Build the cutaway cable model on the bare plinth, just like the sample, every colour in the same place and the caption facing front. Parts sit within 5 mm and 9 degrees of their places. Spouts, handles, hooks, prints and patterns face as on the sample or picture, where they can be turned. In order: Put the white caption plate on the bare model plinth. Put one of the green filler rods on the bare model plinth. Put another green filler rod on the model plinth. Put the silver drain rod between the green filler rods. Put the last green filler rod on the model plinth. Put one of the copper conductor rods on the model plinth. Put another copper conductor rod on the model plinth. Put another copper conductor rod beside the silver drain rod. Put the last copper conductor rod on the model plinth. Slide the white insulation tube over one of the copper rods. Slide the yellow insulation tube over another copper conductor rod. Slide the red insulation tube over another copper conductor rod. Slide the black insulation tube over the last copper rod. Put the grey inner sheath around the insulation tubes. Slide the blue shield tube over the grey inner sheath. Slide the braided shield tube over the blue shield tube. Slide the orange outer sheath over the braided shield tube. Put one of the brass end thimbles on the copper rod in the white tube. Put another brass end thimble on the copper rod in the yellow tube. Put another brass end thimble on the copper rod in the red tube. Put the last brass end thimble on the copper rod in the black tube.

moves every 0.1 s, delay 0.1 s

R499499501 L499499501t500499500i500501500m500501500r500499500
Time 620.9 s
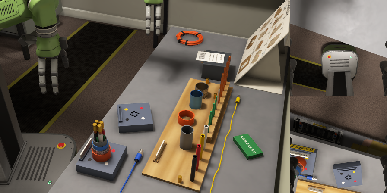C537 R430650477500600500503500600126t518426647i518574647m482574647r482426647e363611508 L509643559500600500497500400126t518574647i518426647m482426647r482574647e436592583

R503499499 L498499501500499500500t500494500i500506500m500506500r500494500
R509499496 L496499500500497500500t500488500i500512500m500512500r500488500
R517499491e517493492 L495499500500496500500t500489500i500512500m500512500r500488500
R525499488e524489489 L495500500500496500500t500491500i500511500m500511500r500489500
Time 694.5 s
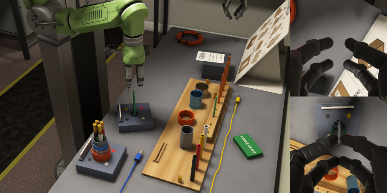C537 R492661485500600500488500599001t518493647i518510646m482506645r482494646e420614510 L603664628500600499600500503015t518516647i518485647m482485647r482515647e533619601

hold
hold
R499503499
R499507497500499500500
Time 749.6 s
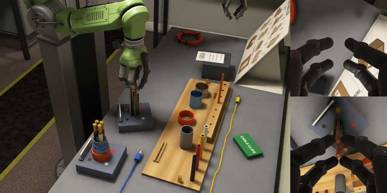C537 R493663484500600500562500578011t518486646i518513646m482510645r482490645e421613510 L603664628500600499600500503015t518516647i518485647m482485647r482515647e533619601

hold
hold
hold
R499498500
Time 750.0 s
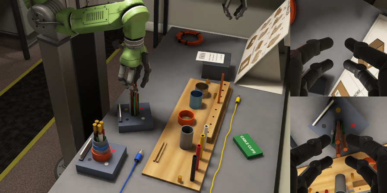C537 R493663484500600500562500578020t518482646i518518647m482517646r482483647e421613510 L603664628500600499600500503015t518516647i518485647m482485647r482515647e533619601

R499494500
R499487500500499500500
R501480500
R508480501500496500500
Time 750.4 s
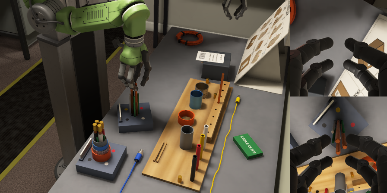C537 R493660484500600500562500579020t518482646i518518647m482518647r482483647e422612510 L603664628500600499600500503015t518516647i518485647m482485647r482515647e533619601

R519484503500493500500
R530489506500490500500
R539493508500487500500
R545496509501484499500
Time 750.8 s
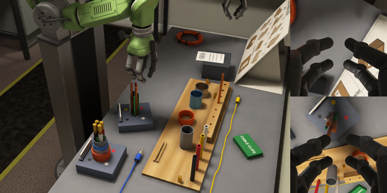C537 R499654485500600499556500583020t518482646i518518647m482518647r482483647e429610507 L603664628500600499600500503015t518516647i518485647m482485647r482515647e533619601

R549497510501483499500
R550496510500482499500
R550496511500482499500
R550496511500482499500
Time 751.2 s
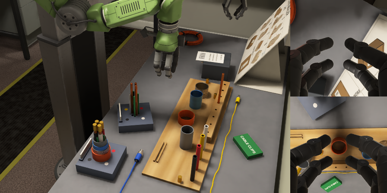C537 R518652489500600500536500593020t518482646i518518647m482518647r482483647e448610502 L603664628500600499600500503015t518516647i518485647m482485647r482515647e533619601

R550496511500482499500
R550496511500482499500
R551496511501482499500
R550496510501482499500
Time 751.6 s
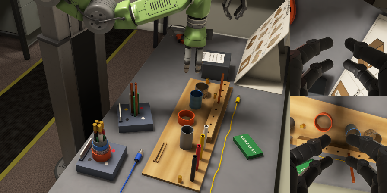C537 R540651494499600500510500599020t518482646i518518647m482518647r482483647e469608501 L603664628500600499600500503015t518516647i518485647m482485647r482515647e533619601

R549496510500482498500
R544498510500483498500
R537499508500486499500
R528504505500490499500
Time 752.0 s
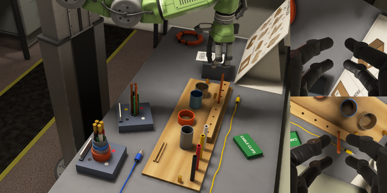C537 R564649499499600500481500598020t518482646i518518647m482518647r482483647e488602502 L603664628500600499600500503015t518516647i518485647m482485647r482515647e533619601

R517510503500493498500
R508513501500496498500
R502510500
R499505500
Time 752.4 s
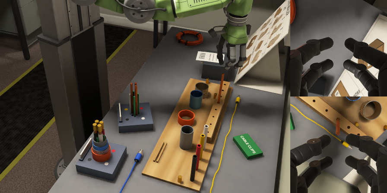C537 R573653501499600500470500595020t518482646i518518647m482518647r482483647e496600502 L603664628500600499600500503015t518516647i518485647m482485647r482515647e532619601

hold
hold
hold
R499504499
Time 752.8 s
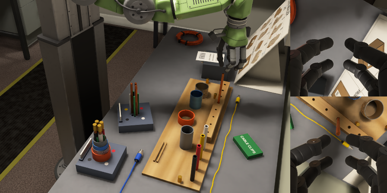C537 R573654501500600500470500595020t518482646i518518647m482518647r482483647e496601502 L603664628500600499600500503015t518516647i518485647m482485647r482515647e532619601

R498509499
R498513499
R498514500
R498512500
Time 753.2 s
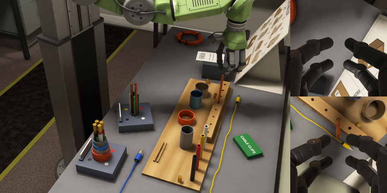C537 R573658501500600500470500595020t518482646i518518647m482518647r482483647e495602502 L603664628500600499600500503015t518516647i518485647m482485647r482515647e533619601

R498508500
R498504500
hold
hold
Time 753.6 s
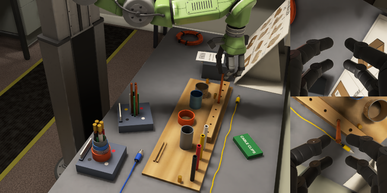C537 R573662501500600500470500595020t518482646i518518647m482518647r482483647e495603502 L603664628500600499600500503015t518516647i518485647m482485647r482515647e533619601

R499499499
hold
Rt500502500i500497500m500497500r500503500
R498499500t500504500i500495500m500495500r500505500
Rt500504500i500495500
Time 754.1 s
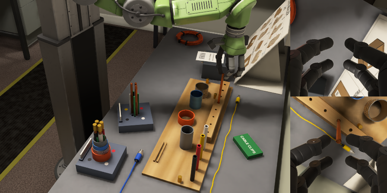C537 R573662501500600500470500595019t518482646i518518647m482517646r482483647e495603502 L603664628500600499600500503015t518516647i518485647m482485647r482515647e533619601

Rt500504500i500494500m500495500r500505500
Rt500504500i500494500m500495500r500505500
Rt500504500i500494500m500495500r500505500
Rt500504500i500494500m500495500r500505500
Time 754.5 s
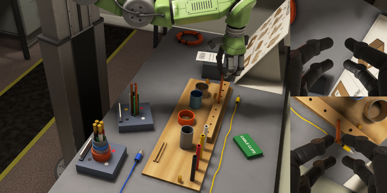C537 R573662501500600500470500595008t518488646i518511647m482511647r482489647e495603502 L603664628500600499600500503015t518516647i518485647m482485647r482515647e533619601

Rt500499500i500499499m500495500r500505500
Rt500502499i500496498m500498499r500502499
Rt500505498i500491496m500494497r500506497
Rt500506498i500492497
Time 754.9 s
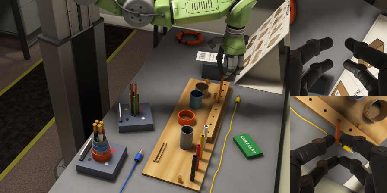C537 R573662501500600500470500595006t518488647i518510647m482507647r482493647e495603502 L603664628500600499600500503015t518516647i518485647m482485647r482515647e533619601

R498498500i500492497
R498496500
R499494500
R499494500
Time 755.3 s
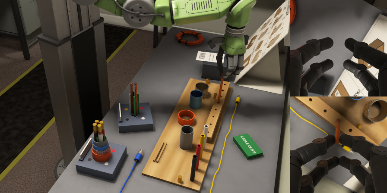C537 R573661501500600500470500595004t518489647i518509647m482506646r482494646e495603502 L603664628500600499600500503015t518516647i518485647m482485647r482515647e533619601

hold
hold
hold
R498492499t500509496i500487494m500490495r500510495
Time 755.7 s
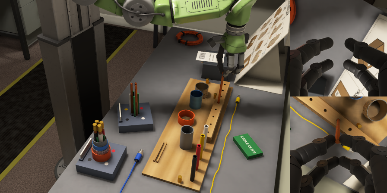C537 R573660501500600500470500595004t518489647i518509647m482506646r482494646e495602502 L603664628500600499600500503015t518516647i518485647m482485647r482515647e533619601

R498485499t500515493i500480490m500483491r500518491
R498477499t500517492i500477488m500480489r500520489
R495474498500499501500t500516492i500477488
R487477494500497501500
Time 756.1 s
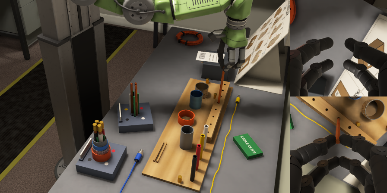C537 R573655501501600500470500595002t518490646i518508647m482506645r482495645e495601502 L603664628500600499600500503015t518516647i518485647m482485647r482515647e533619601

R478484490500496500500
R468492486500494500500
R460497482500492500500
R453500480500490501500
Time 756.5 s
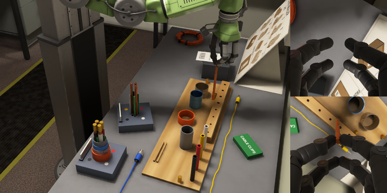C537 R563648496501600500463500593002t518490646i518508647m482505645r482495645e489602501 L603664628500600499600500503015t518516647i518485647m482485647r482515647e533619601

R449500480500490501500
R447500481500490501500
R447500482500490501500e455501499
R447500483500489501500e454496501
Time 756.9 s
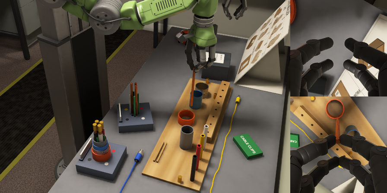C537 R542648488501600500450501587002t518490646i518508647m482505645r482495645e471608499 L603664628500600499600500503015t518516647i518485647m482485647r482515647e533619601

R446500484500489501500e454495503
R446501485500490501500e454496506
R445501487500490501500e455496508
R445501489500490501500
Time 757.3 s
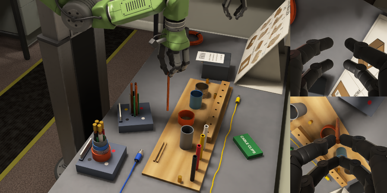C537 R521647482501600500438501578002t518490646i518508647m482505645r482495645e451606501 L603664628500600499600500503015t518516647i518485647m482485647r482515647e533619601

R446501491500490501500
R450501494500490501500
R456500498500492501500
R464501502500493502500
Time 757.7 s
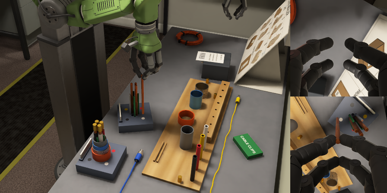C537 R502647479501600500428501570002t518490646i518508647m482505645r482495645e432607506 L603664628500600499600500503015t518516647i518485647m482485647r482515647e533619601

R472502506500494501500
R484504510500496501500
R493506511500498501500
R499507508500498501500e497505498
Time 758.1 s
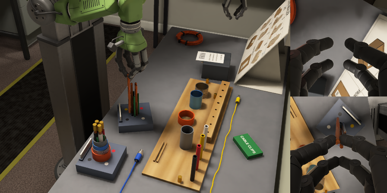C537 R491648481500600500423500564002t518490646i518508647m482505645r482495645e422606511 L603664628500600499600500503015t518516647i518485647m482485647r482515647e533619601

R501506505e500506498
R501503503
R500501501
R499501500
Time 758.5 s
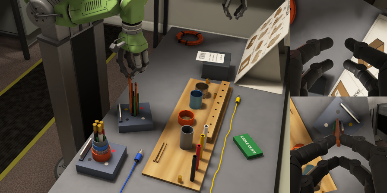C537 R491651484499600500422499562002t518490646i518508647m482505645r482495645e422608510 L603664628500600499600500503015t518516647i518485647m482485647r482515647e533619601

R498502500
R498501500
hold
hold
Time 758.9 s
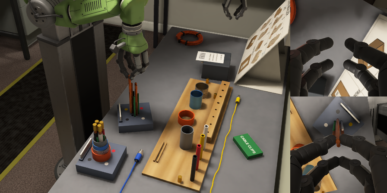C537 R491651484499600500422500562002t518490646i518508647m482505645r482495645e422608510 L603664628500600499600500503015t518516647i518485647m482485647r482515647e533619601

hold
R499502502500500499500
R500505504
R501506505
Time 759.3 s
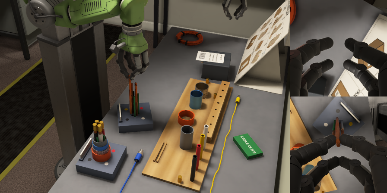C537 R491652485500600500422500562002t518490646i518508647m482505645r482495645e421609510 L603664628500600499600500503015t518516647i518485647m482485647r482515647e533619601

R501506505
R501506503
R500505501
R499505500
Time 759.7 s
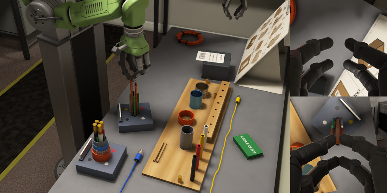C537 R492654487500600500422500562002t518490646i518508647m482505645r482495645e421610510 L603664628500600499600500503015t518516647i518485647m482485647r482515647e533619601

R498505500
R498504500
R498503499
R499502499
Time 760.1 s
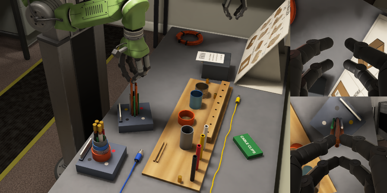C537 R492657487500600500422500562002t518490646i518508647m482505645r482495645e420611510 L603664628500600499600500503015t518516647i518485647m482485647r482515647e533619601

hold
hold
hold
R498502499
R499504499
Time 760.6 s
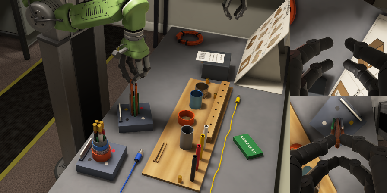C537 R492657487500600500422500562002t518490646i518508647m482505645r482495645e421611510 L603664628500600499600500503015t518516647i518485647m482485647r482515647e533619601

R499506498
R498508498
R497508498
R498507498
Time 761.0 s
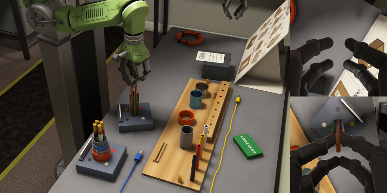C537 R492660486500600500422500562002t518490646i518508647m482505645r482495645e421612510 L603664628500600499600500503015t518516647i518485647m482485647r482515647e533619601

R498506499
R498505500
R498503500
hold
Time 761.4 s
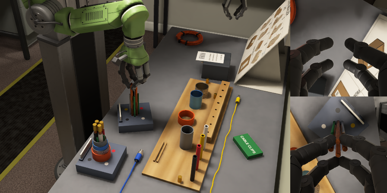C537 R492663486500600500422500562002t518490646i518508647m482505645r482495645e420613510 L603664628500600499600500503015t518516647i518485647m482485647r482515647e533619601

hold
Rt500512494i500482491m500485492r500515492
Rt500504499i500494498m500495498r500505498
Rt500499500i500501500m500501500r500499500
Rt500499500i500501500m500501500r500499500
Rt500498500i500502500m500502500r500498500
Rt500498500i500502500m500502500r500498500
Rt500494500i500507500m500507500r500493500
Rt500491500i500510500m500511501r500488501
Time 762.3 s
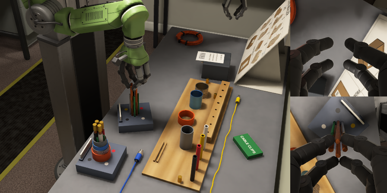C537 R492663486500600500422500562008t518487647i518511647m482509646r482492646e420613510 L603664628500600499600500503015t518516647i518485647m482485647r482515647e533619601

Rt500494500m500510501
Rt500497500m500507501
hold
Rm500502500r500498500
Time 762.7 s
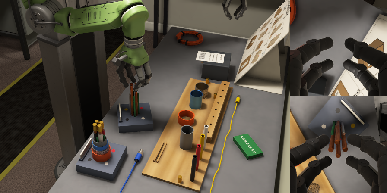C537 R492663486500600500422500562024t518480647i518521647m482519647r482481647e420613510 L603664628500600499600500503015t518516647i518485647m482485647r482515647e533619601

hold
hold
R499499499
R499495499
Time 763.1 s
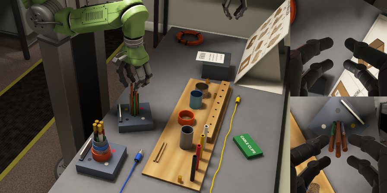C537 R492663486500600500422500562025t518480647i518521647m482520647r482480647e420613510 L603664628500600499600500503015t518516647i518485647m482485647r482515647e533619601

R499490500
R500484500
R504479499500501500500
R513481497500503500500
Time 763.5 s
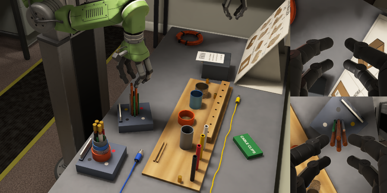C537 R492659486500600500422500562025t518480647i518521647m482520647r482479647e421612510 L603664628500600499600500503015t518516647i518485647m482485647r482515647e533619601

R523487496500506500500
R534493494500508500500
R543497492500510500500
R548500492500512499500
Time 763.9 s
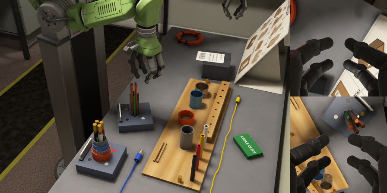C537 R504653484500600500428500569025t518480647i518521647m482520647r482479647e431610506 L603664628500600499600500503015t518516647i518485647m482485647r482515647e533619601

R551500492500513499500
R551500491500513499500
R551499491500512499500
R551500491500512499500
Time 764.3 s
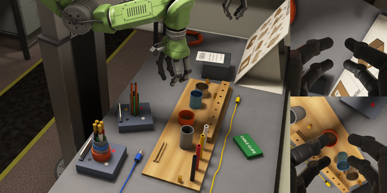C537 R526653480499600500442499581025t518480647i518521647m482520647r482479647e451608500 L603664628500600499600500503015t518516647i518485647m482485647r482515647e533619601

R552500491500513498500e549495488 Le501499500
R552500491499513498500e549493489
R551500491499513499500e548489490 Le501499500
R551500491500513499500
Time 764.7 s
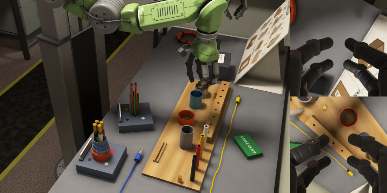C537 R548654477499600500457500590025t518480647i518521647m482520647r482479647e472605495 L603664628500600499600500503015t518516647i518485647m482485647r482515647e533619601

R550499491500512498500
R544499492499511498500
R538499493499509498500
R529500494500508498500
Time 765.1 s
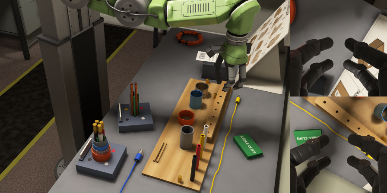C537 R568654473499600500473500596025t518480647i518521647m482520647r482479647e492597491 L603664628500600499600500503015t518516647i518485647m482485647r482515647e533619601

R521500495500506499500
R512500496
R506500498499502499500
R502500499
